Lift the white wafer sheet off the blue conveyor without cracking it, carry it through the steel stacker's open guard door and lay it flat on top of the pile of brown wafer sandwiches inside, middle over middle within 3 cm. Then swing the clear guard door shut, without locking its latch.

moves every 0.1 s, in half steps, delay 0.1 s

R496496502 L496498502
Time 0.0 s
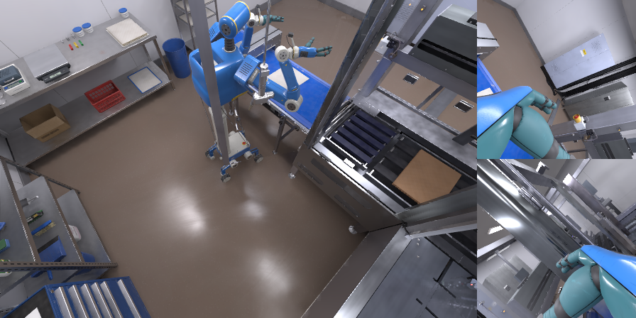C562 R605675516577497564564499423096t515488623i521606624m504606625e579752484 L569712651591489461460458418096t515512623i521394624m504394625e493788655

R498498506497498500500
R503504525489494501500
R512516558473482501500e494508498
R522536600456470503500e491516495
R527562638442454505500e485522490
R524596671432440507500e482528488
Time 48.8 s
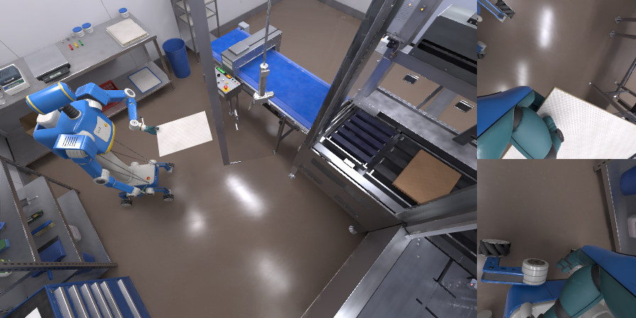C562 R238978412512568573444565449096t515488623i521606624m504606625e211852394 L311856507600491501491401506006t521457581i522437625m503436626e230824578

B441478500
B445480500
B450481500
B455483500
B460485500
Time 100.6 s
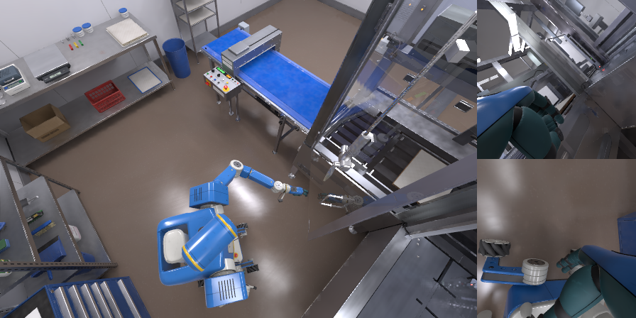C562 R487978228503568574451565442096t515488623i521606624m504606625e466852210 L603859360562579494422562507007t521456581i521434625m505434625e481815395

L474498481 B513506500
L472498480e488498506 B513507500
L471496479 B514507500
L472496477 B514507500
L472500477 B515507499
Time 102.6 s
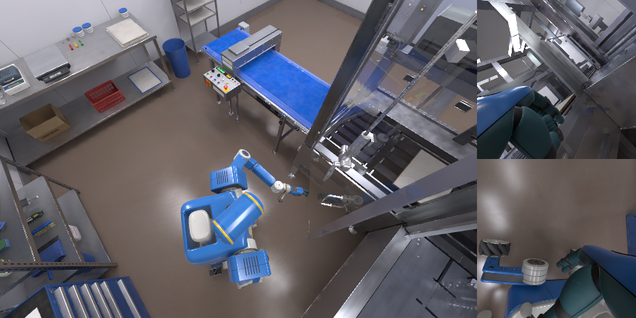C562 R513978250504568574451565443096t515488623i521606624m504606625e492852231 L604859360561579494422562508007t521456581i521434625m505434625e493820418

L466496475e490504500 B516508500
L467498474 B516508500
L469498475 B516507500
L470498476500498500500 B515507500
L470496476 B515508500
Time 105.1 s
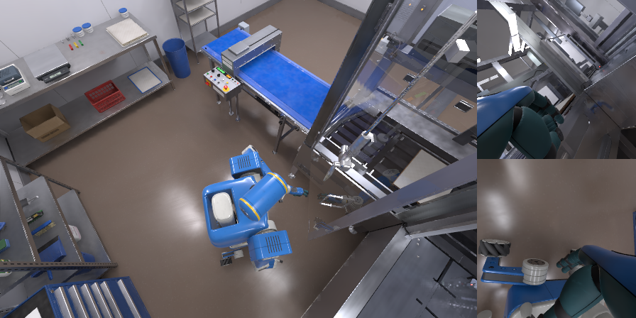C562 R539978271504568574450565443096t515488623i521606624m504606625e518852253 L603860359561579494422562507007t521456581i521434625m505434625e508830433

L494496495 B503501500
hold
hold
hold
L503496500
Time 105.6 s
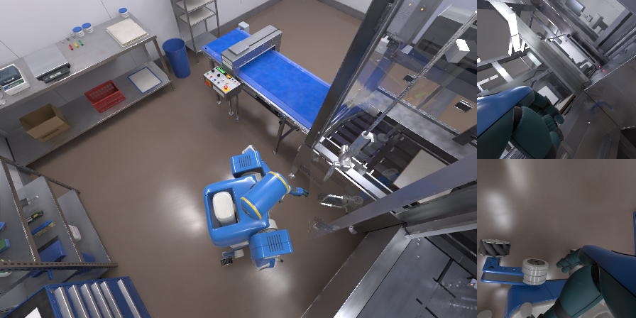C562 R540978272504568574450565443096t515488623i521606624m504606625e519852253 L603859359561579494422562507007t521456581i521434625m505434625e508830434

L529490495500506497500
L563484492499510494500
L586484492498508493500e565494493
L592490497499504494500e567496487
L593494503500498497500m499494502e566498482
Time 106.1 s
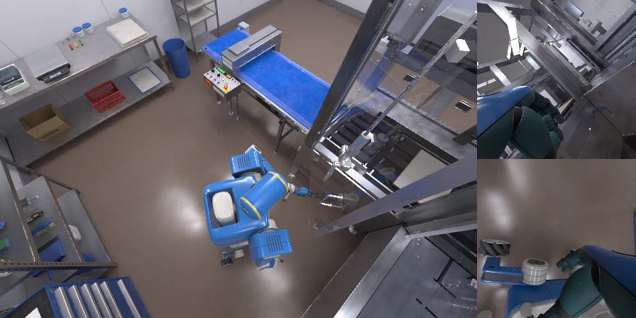C562 R540978272504568574450565443096t515488623i521606624m504606625e519852253 L613858358563577491424564510005t521456581i521434625m505439624e515830433

L600496506501496498500i500499501m498486504e566498476
L598498510500494500500m498485504e563496476
L594498514500494497500m498485503e557494477
L590496519500494497500m499491502
L588496522498494499500m501502499
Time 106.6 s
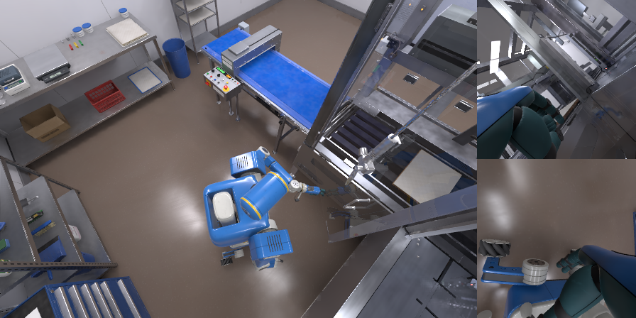C562 R540978271504568574450565443096t515488623i521606624m504606625e518852253 L635857360565576493425565508011t521456581i521434626m503426627e530829428

L587496526500494500500m502509498
L585496528500494497500m501510498e550488476
L584496532500494497500e549484478
L584498537500494497500m500503499e547484477
L579498539501494498500
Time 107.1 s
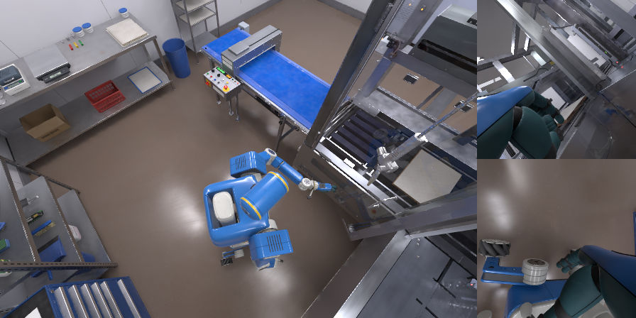C562 R540978271504568574450565443096t515488623i521606624m504606625e519852253 L658857367567575496426567504008t521456581i521434626m504434626e544826422

L579498546501492498500
L576496546m500497501
L572498548498494499500m500495502
L562496545498494499500m500494502e536484475
L553498543500494497500e532486477
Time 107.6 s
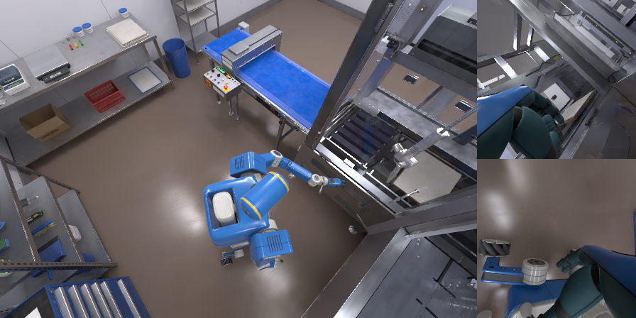C562 R540978271504568574450565443096t515488623i521606624m504606625e519852253 L674857377567574499426567501007t521456581i521434626m504434625e551823417

L545494539500496497500m500499500
L541496538501496498500m500503499
L536496535501496498500m500504499
L535496533501496498500
L530498532498496499500
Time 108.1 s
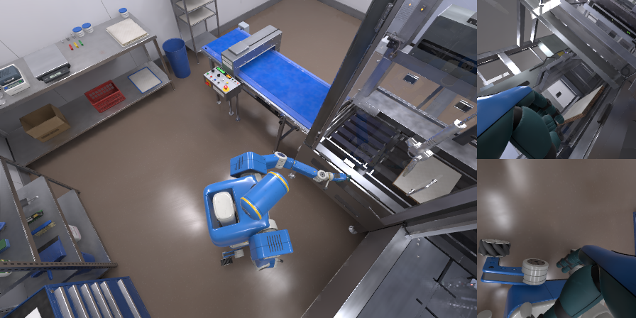C562 R540978272504568574450565443096t515488623i521606624m504606625e518852253 L687857387568573502427568498008t521456581i521434626m504433626e559820411

L527496530498496499500
L524496527
L521496528501496498500
L520496526
L517496524
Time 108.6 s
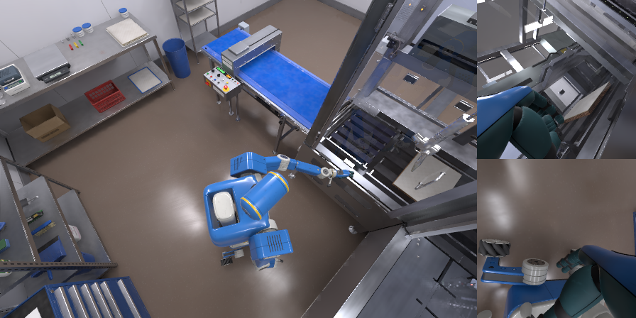C562 R540978271504568574450565443096t515488623i521606624m504606625e518852253 L693857394569573503428569496008t521456581i521434626m504433626e563819406

L515494523501498498500
L512498523
L512496520498496499500
L511496519
L507496511500498500500
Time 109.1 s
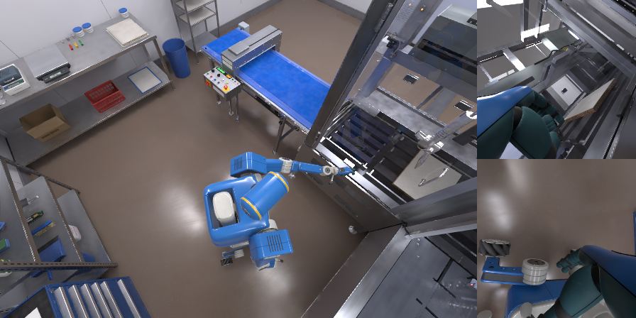C562 R540978271504568574450565443096t515488623i521606624m504606625e518852253 L697857399569572505428569495007t521456581i521434626m504434625e567817399

Lm499499500
hold
hold
Lm500499500
L491496498m501499500
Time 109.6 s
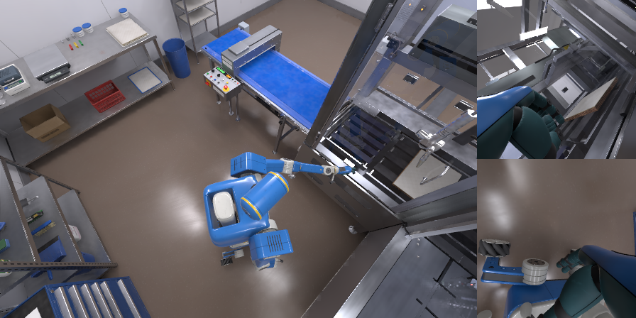C562 R540978271504568574450565443096t515488623i521606624m504606625e518852253 L698857401569572506428569494007t521456581i521434626m504434625e568816399

L481494495e478526511
L472490493e467534522
L465488492m500501500e464528535
L454488486501500498500e457522553
L434490477e445524568
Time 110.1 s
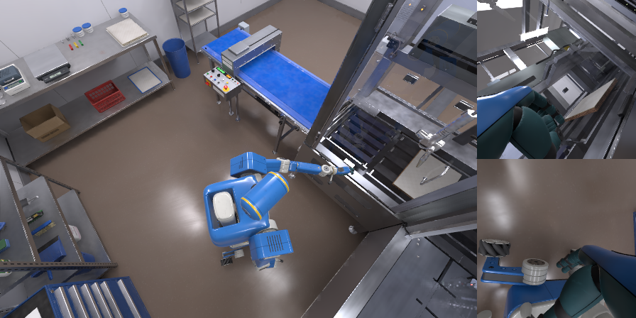C562 R540978271504568574450565443096t515488623i521606624m504606625e519852253 L692856399569572506428569494007t521456581i521434626m504434625e561821405

L413490468e431528573
L401488464e425526568
L397488463
L399486462
L401486464
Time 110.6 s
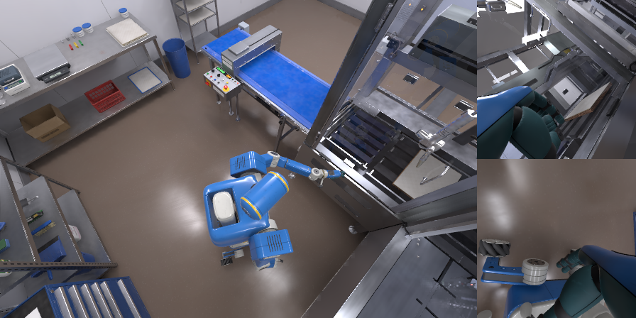C562 R540978271504568574450565443096t515488623i521606624m504606625e519852253 L673854391569572506428570495007t521456581i521434626m504434625e547826418

L401484464e435518532
L419486470
L453490482
hold
hold
